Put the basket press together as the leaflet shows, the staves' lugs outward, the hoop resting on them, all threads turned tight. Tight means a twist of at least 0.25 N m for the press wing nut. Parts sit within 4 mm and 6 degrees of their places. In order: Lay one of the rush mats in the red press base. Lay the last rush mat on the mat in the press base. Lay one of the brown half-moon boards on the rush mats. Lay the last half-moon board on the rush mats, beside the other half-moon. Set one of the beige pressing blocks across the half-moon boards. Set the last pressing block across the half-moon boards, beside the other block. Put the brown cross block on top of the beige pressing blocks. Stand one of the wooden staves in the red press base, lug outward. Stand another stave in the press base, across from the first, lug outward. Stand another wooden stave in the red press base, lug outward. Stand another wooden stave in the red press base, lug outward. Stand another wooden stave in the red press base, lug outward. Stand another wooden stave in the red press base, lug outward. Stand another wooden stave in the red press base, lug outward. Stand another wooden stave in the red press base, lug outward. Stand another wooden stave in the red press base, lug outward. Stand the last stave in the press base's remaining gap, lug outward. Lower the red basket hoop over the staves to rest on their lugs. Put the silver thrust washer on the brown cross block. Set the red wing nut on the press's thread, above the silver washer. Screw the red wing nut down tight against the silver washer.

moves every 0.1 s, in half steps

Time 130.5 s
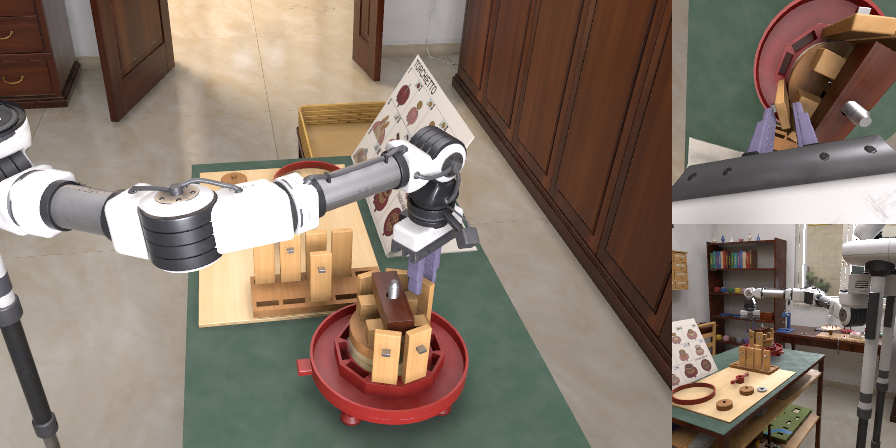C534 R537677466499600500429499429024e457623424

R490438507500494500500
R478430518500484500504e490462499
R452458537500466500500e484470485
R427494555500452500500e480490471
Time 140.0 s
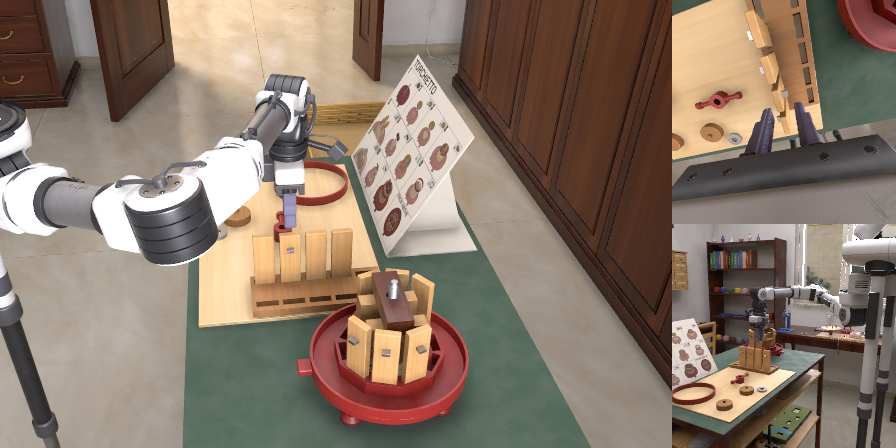C534 R483677509500600499513499401028e455618422

R491532519500492500500
R497516506
hold
hold
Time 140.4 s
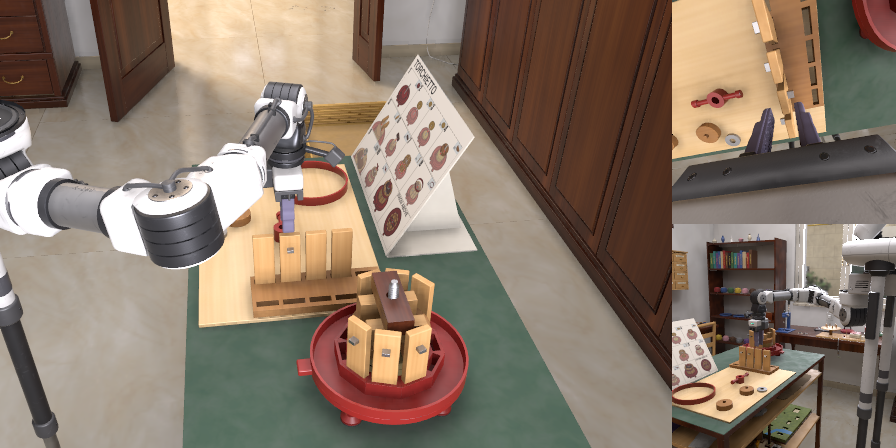C534 R482680510500600499515499401028e456621423

R501518499500498500500
R503536500500496500500
R503544500e503516500
R500538500500498500500
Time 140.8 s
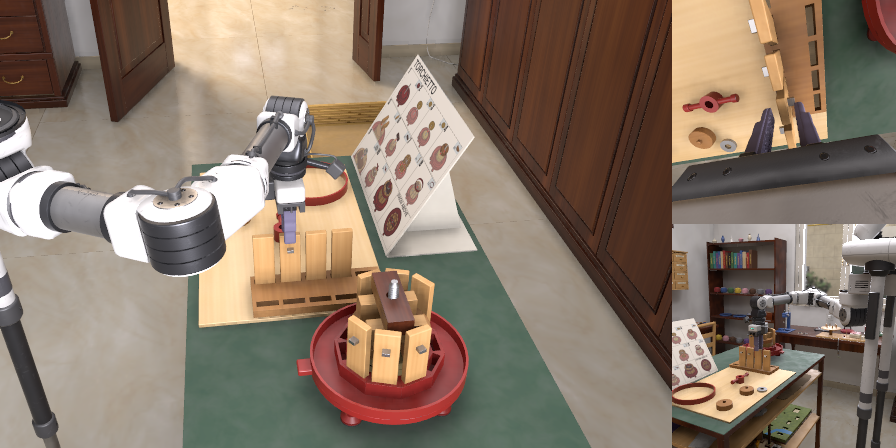C534 R483686510500600499517499401028e457624423

R499522499
hold
hold
R500500500500500500472
hold
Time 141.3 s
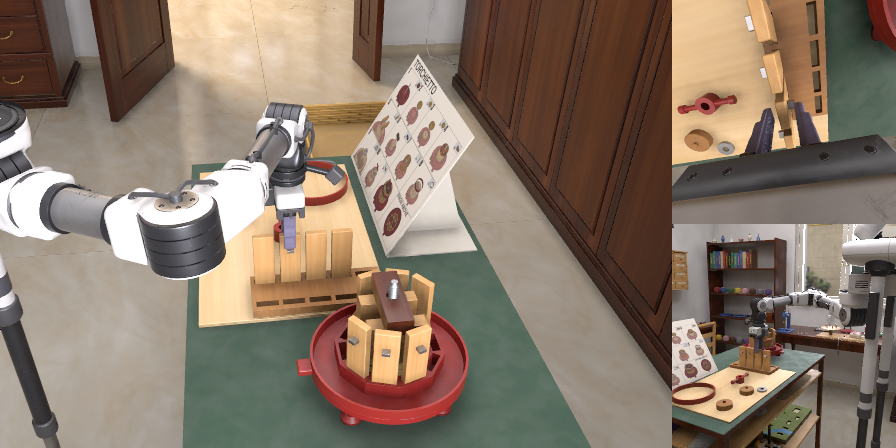C534 R483689510500600499518499402028e457625423

hold
hold
hold
hold
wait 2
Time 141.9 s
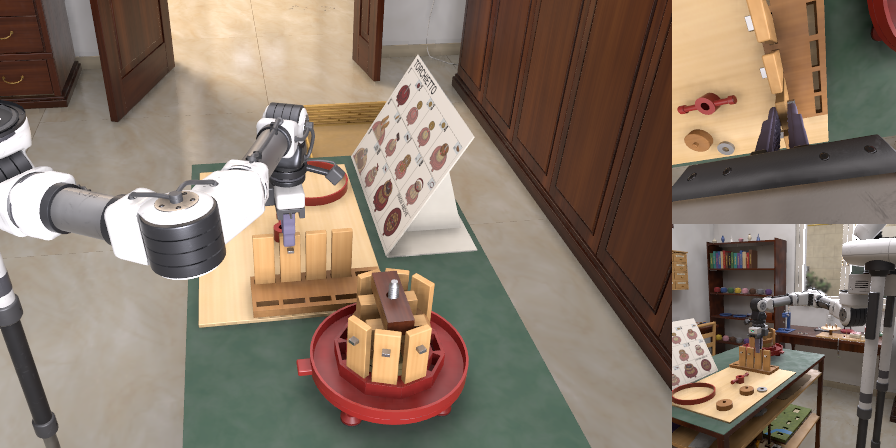C534 R483689510500600499518499402011e457625423

R500478500
R500452500
R500424500
R500404500e492452503
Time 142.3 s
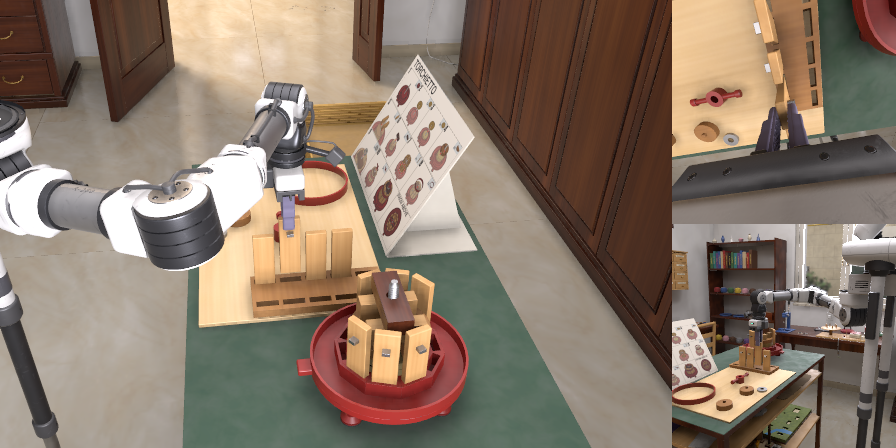C534 R483677510500600500518500402011e456621423

R500390500e489442506
R503386497500504500500e486442503
R508390480500516500500e480444498
R515404460500530500500e473452486
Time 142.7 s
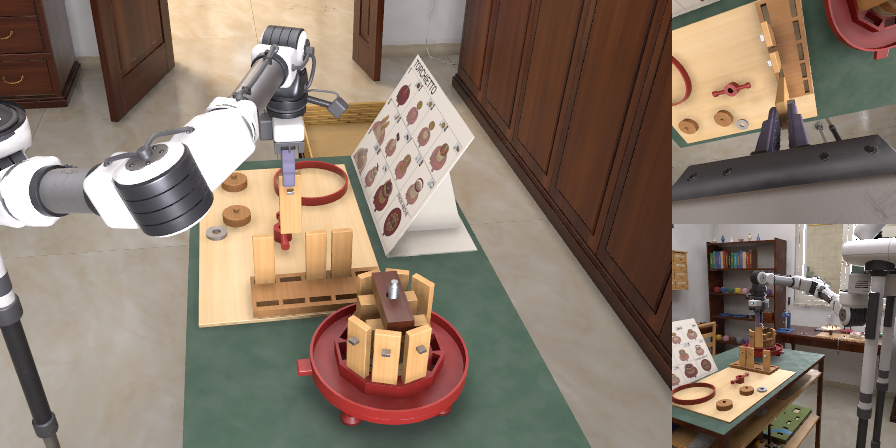C534 R484654507500600500510500401011e453609423

R524444432500550500500e465470465
R532488412500566500500e457484449
R536518402499574501500e455496442
R535530399499576501500e455502445
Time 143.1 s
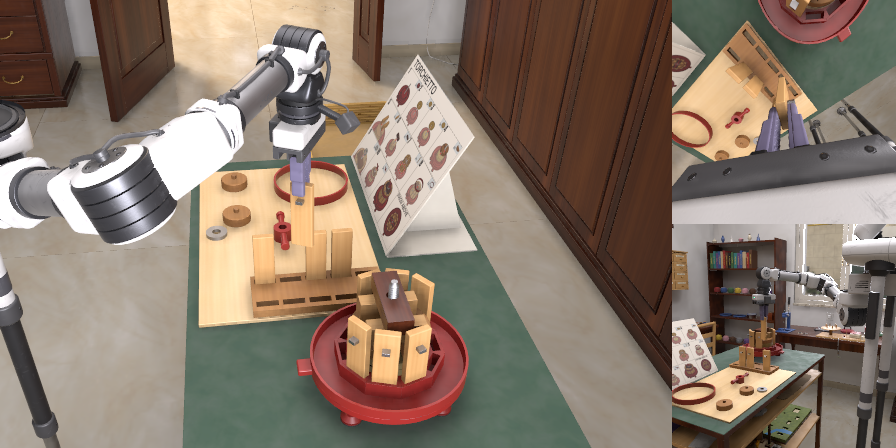C534 R490652489499600500464499407011e445605414

R535532399500576500500e454506447
R535534399500576500500e456504454
R535532399500576500500e460504461
R535532399499576499500e463504466
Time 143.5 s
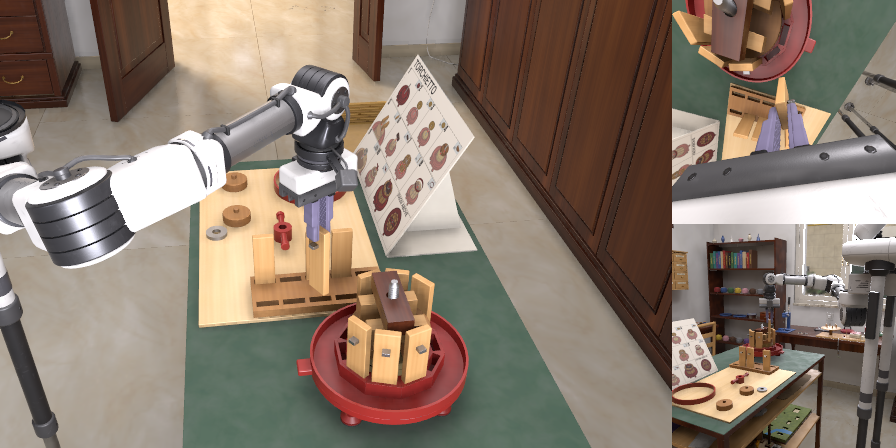C534 R498659468499600500420499440011e436606404

R536534402499574499500e468508470
R532536410500568500500e474508476
R524534432500552500500
R515530457499532499500
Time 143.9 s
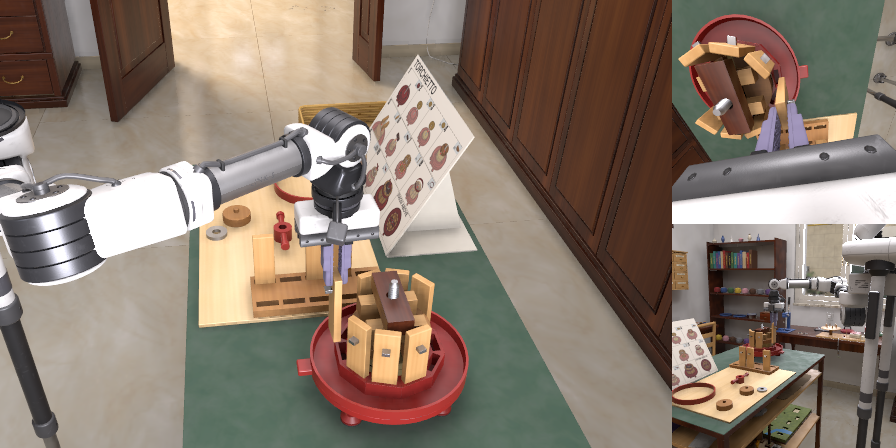C534 R504666452499600500402499480011e430608399

R506520481499516499500
hold
R500500500
hold
R500500500
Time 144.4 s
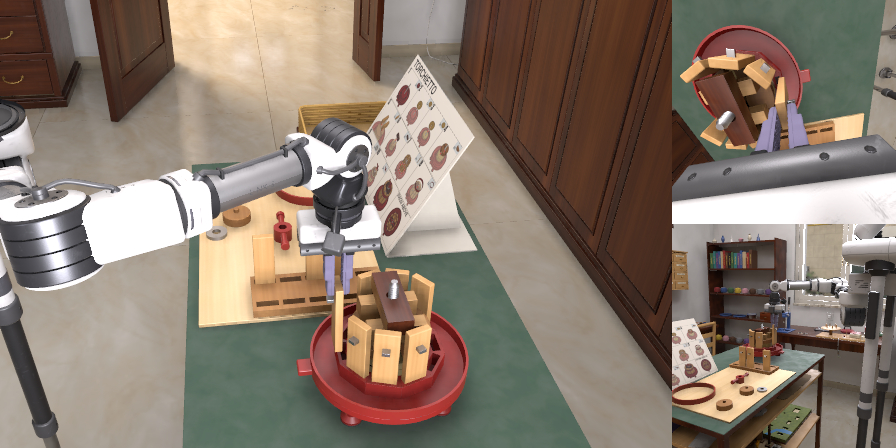C534 R504668450500600500401500485011e430609398

R510506501
R517510502501500501500
R516516504
R509518502
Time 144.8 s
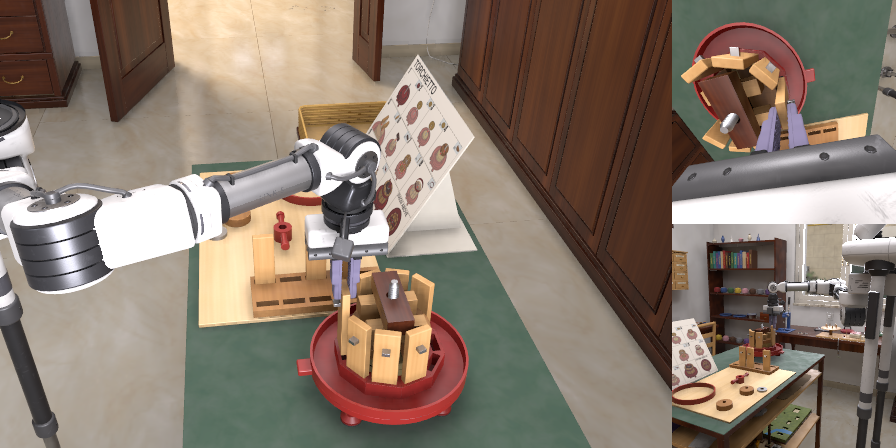C534 R507670451499600500401499485011e432611399

R504518501
R500520500e500502500
R500526500
R500530500
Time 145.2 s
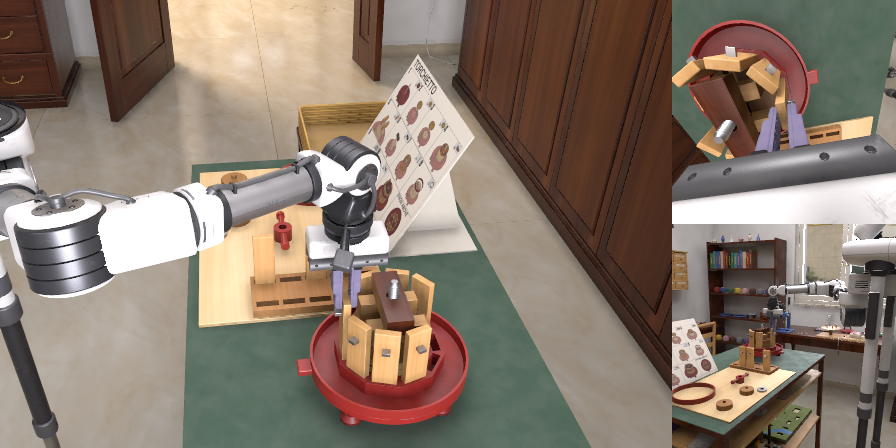C534 R507675451499600500401499485011e432613399

R500526500
R499518499
R497508500
hold
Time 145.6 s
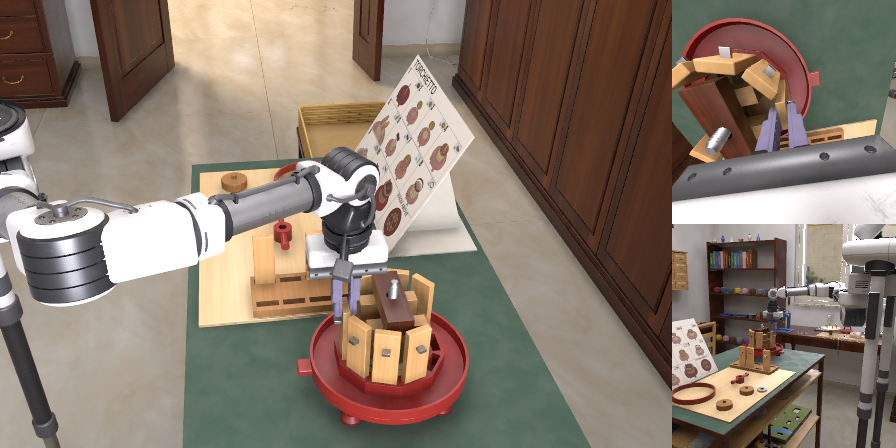C534 R507678451500600500401500485011e433615398

hold
hold
R500502500500500503513
hold
hold
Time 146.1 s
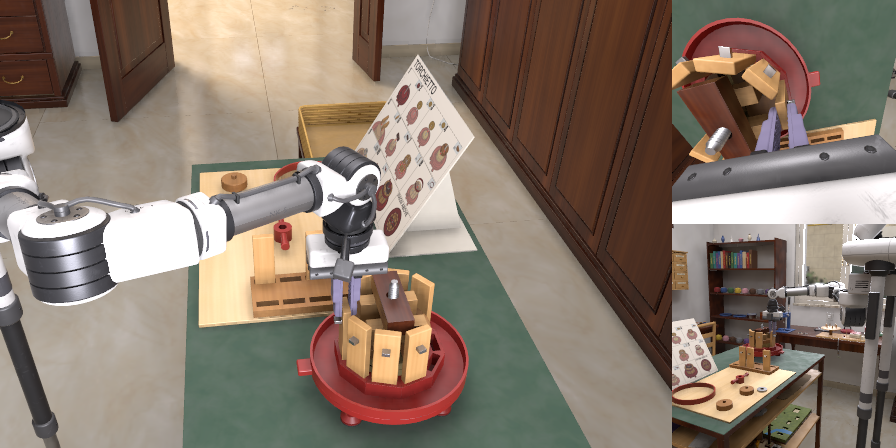C534 R507678451499600500401499485011e433615399

R500502500500500500500
hold
R500500500
R500488500
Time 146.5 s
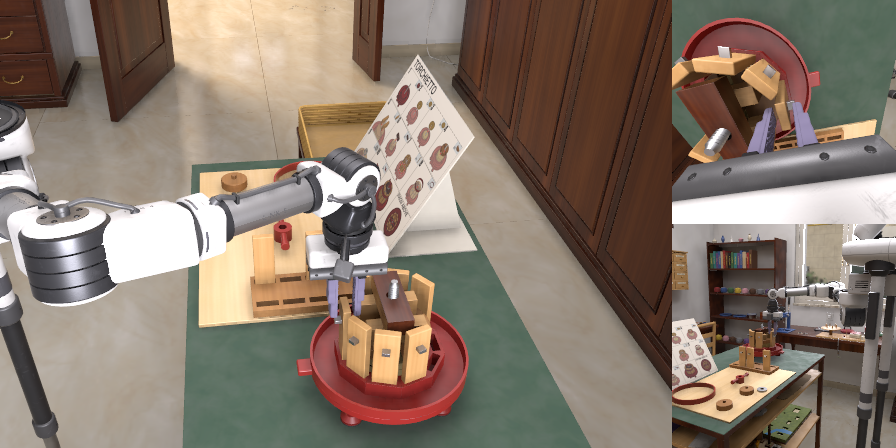C534 R507678451499600500401499485024e433615399

R500466500
R499452513500510500500e499470510
R499448540501528499500e509460522
R501462569500548497504
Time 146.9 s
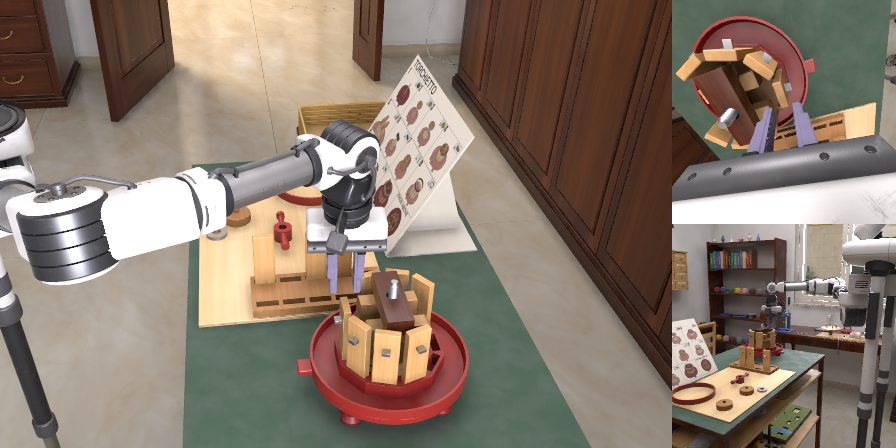C534 R507669456500600500400500498024e433610401

R501484591500564500500e540488539
R500502603501572501500e550508543
R500510606500576500500
R499510605500576500500
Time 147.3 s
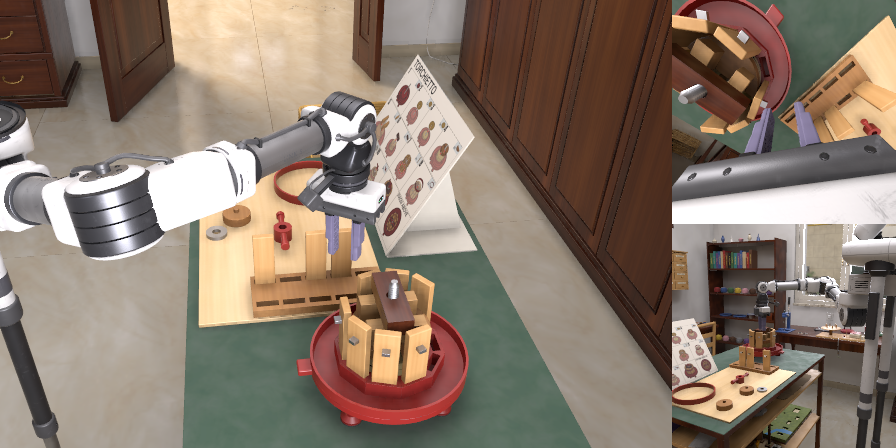C534 R507669477500600499412500548028e443608410

R499510605500576500500e549502559
R502510605501576499500e551514560
R502510605501576499500e548508566
R500516603503576500500e543498572
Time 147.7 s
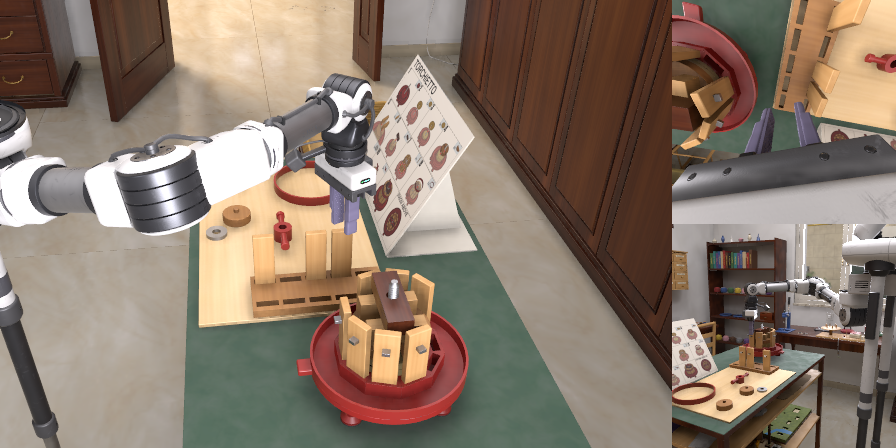C534 R507671499500600499450501587028e453609423

R498524599501572501500e538498573
R500534579500558500500e531506561
R501542547500536500500e521516536
R501536520501516499500e509514511
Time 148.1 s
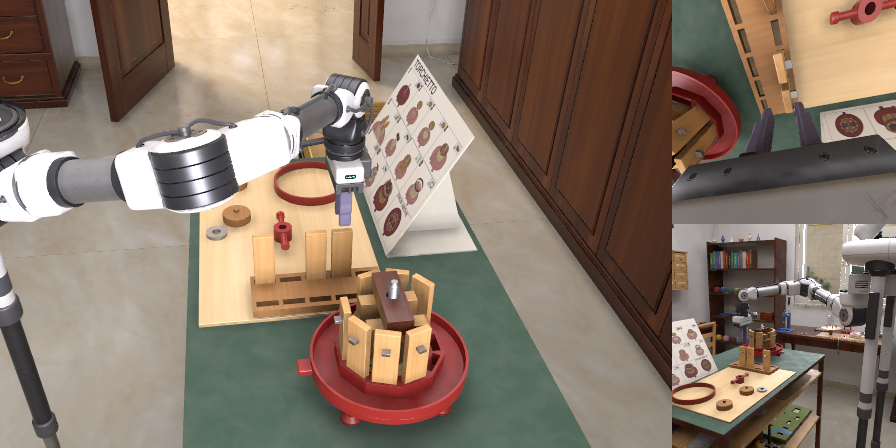C534 R507679513499600499484501599028e460610436

R500518506
R499504501
R500500500500500500500
hold
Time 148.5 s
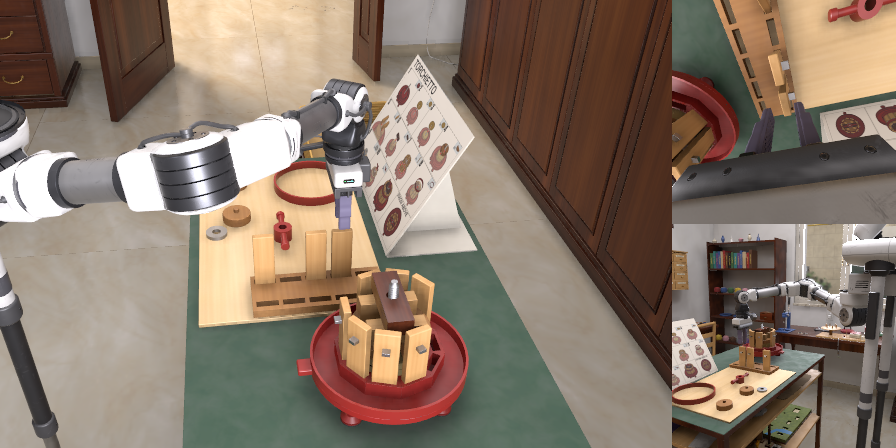C534 R507680514500600499485501599028e460611436

R500510500
R500526503
R502538504503500500500
R503540503
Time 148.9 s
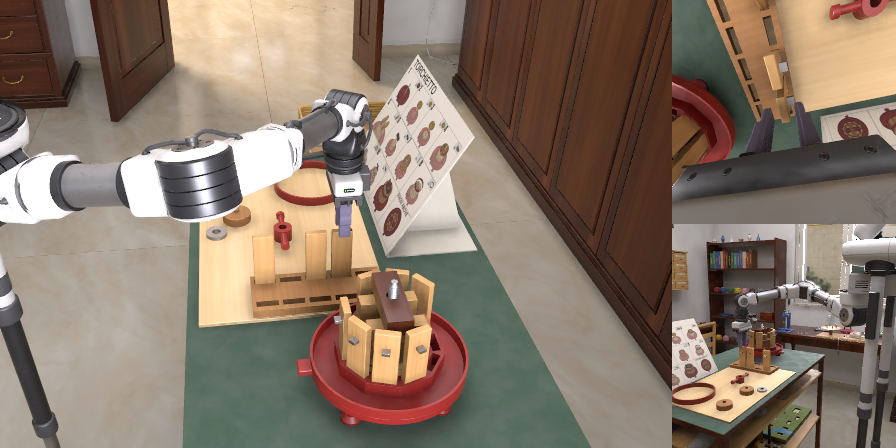C534 R507686514500600500485500599028e461614436

R500530500
R500516500
hold
hold
R500498500500500500472
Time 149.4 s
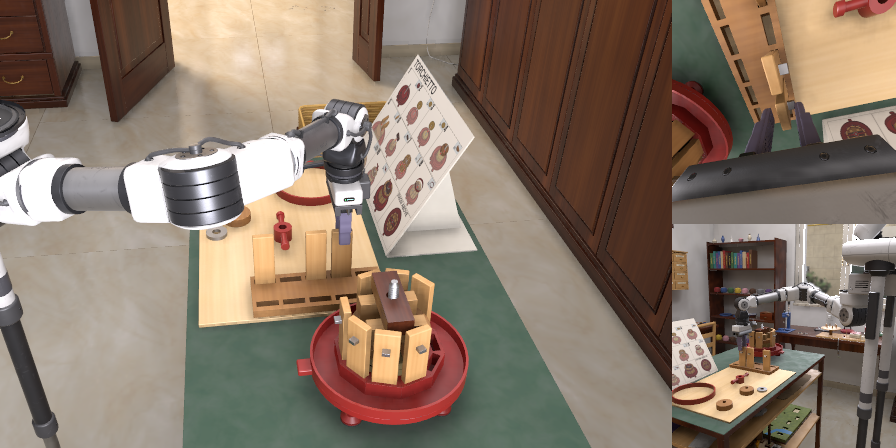C534 R507689514500600501485499599028e462617436

hold
hold
hold
hold
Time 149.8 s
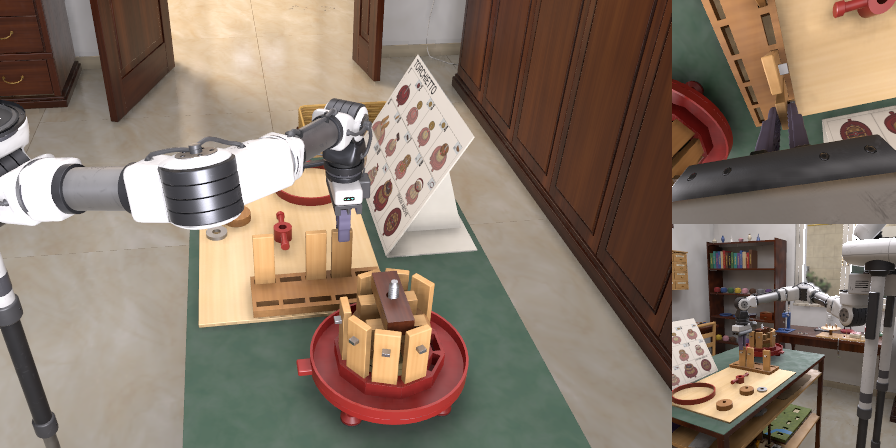C534 R507689514500600501485499599011e462616436

hold
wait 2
R500480500e496482502
R500454500e493470502
R500424500e489462500
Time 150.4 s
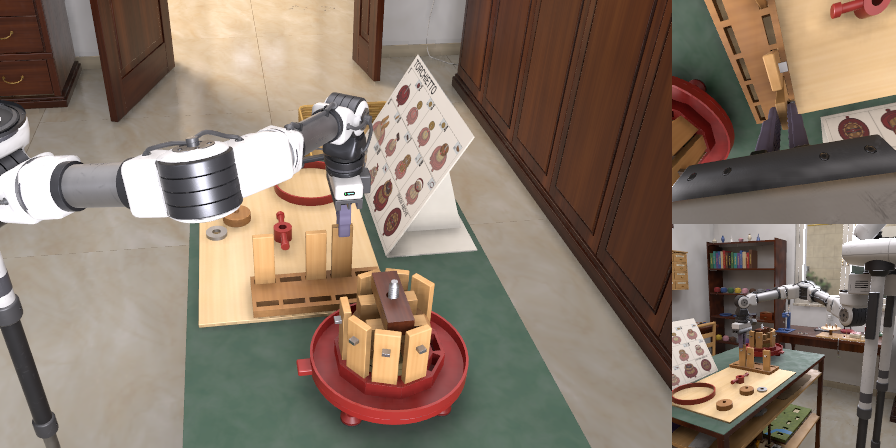C534 R507684514500600501485500599011e461613436

R500404500e487458502
R501390499e489468500
R501386493500496500500e491478498
R500390476500486500500e485474489
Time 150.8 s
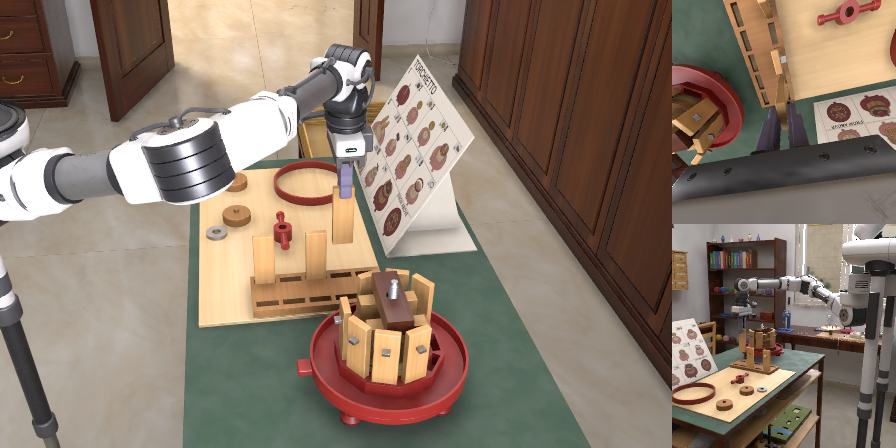C534 R507662514500600501484499599011e459607436

R500398456499476501500e478468480
R499414431499464501500e470474462
R499432409497454500500e467486448
R500446397497446500500e463496439
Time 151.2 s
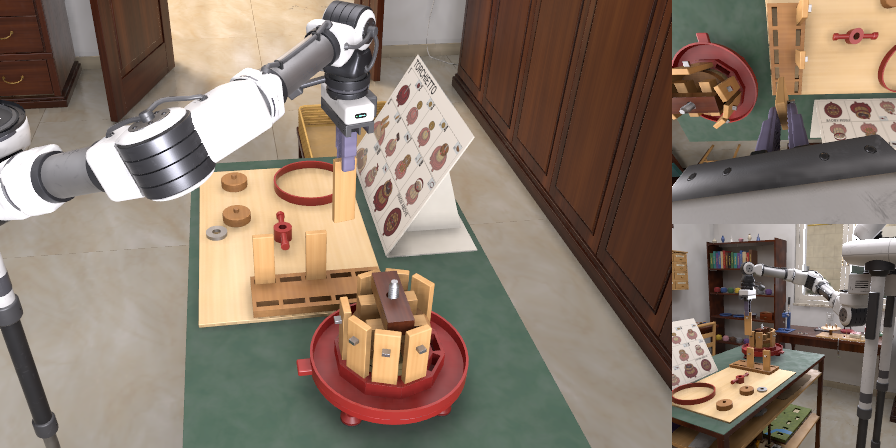C534 R507645503500600501464499593011e453601429

R498454392499442501500e463500439
R497458391499442501500e462504441
R497464391499442501500e458498445
R500490394497444500500e460506446
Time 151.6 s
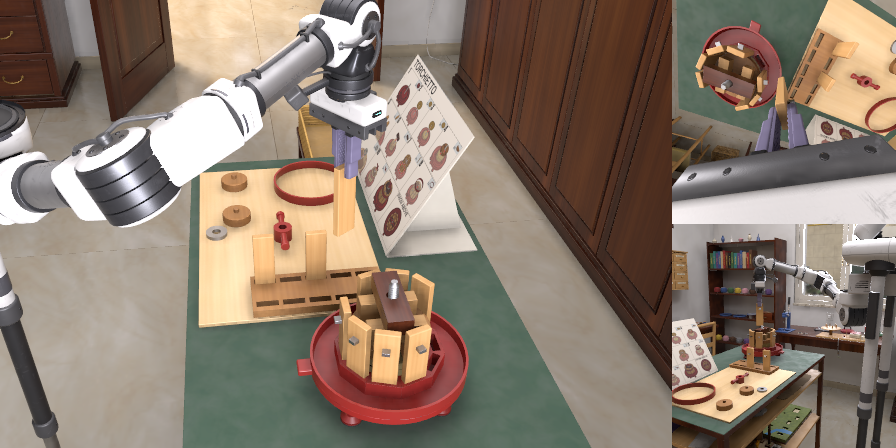C534 R506635477499600501426499567011e445602416

R500524405497450500500e464520448
R499568436500466500500e478544453
R499600469500482500500e490554464
R500614492e497556473
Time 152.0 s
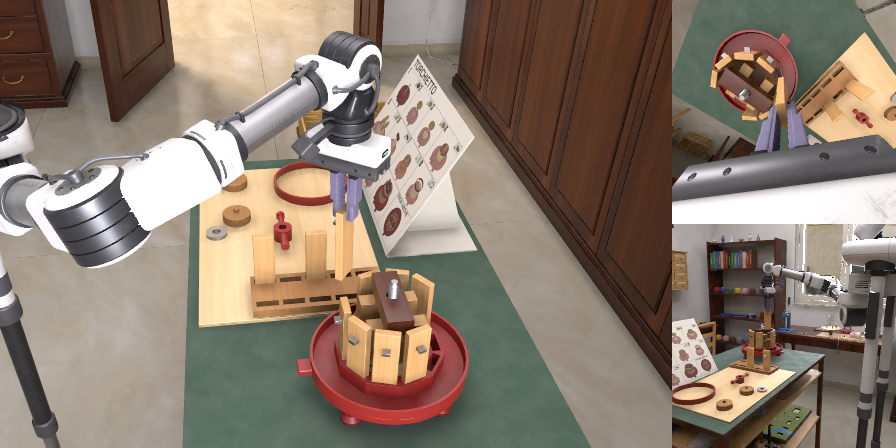C534 R506647463499600500411499546011e439609406

R499612499e502556480
R499590499500500500500e502546486
R500564500e500530492
R500534500
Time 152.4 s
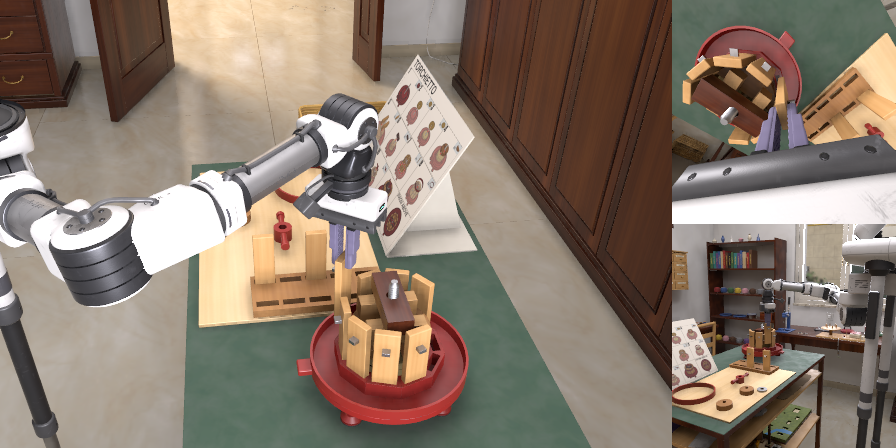C534 R507666463499600500411499545011e440619403

hold
hold
hold
R508504497501500501500
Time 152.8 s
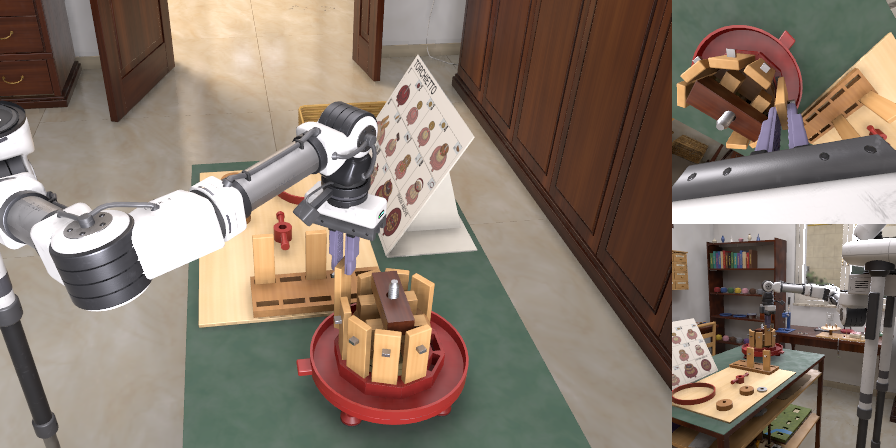C534 R507668463499600500411499545011e439619403

R515512492503500500500
R514516491
R508518494
R501518499
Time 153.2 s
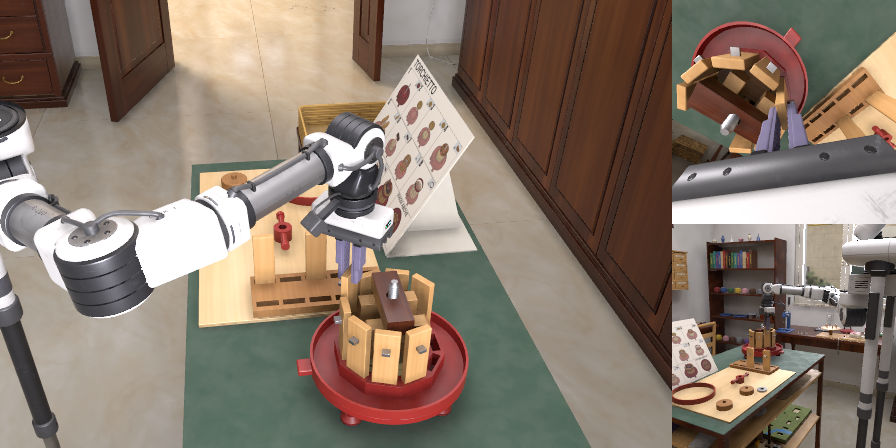C534 R509671461499600501411499545011e440622403

R500522500
R500526500
R500530500
R500526500
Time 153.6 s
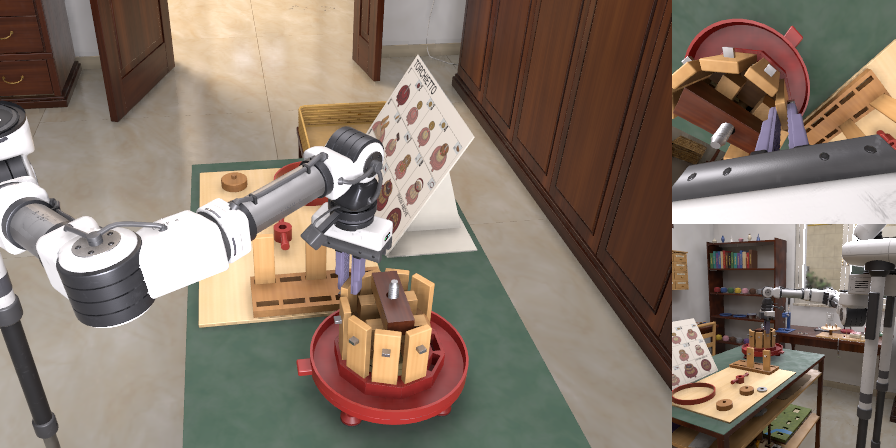C534 R509677462499600501411499545011e440625402

R500518500
R500508500
Re500496500
hold
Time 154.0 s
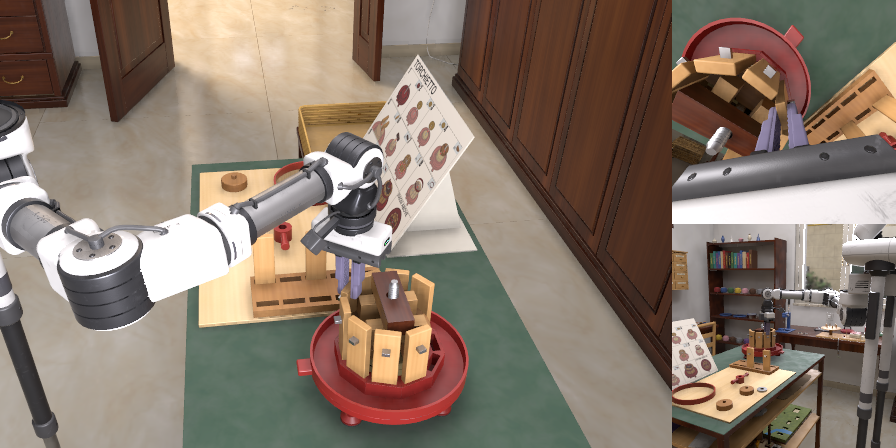C534 R509678462499600501411499545011e440626402

hold
R500502500501500501513
hold
hold
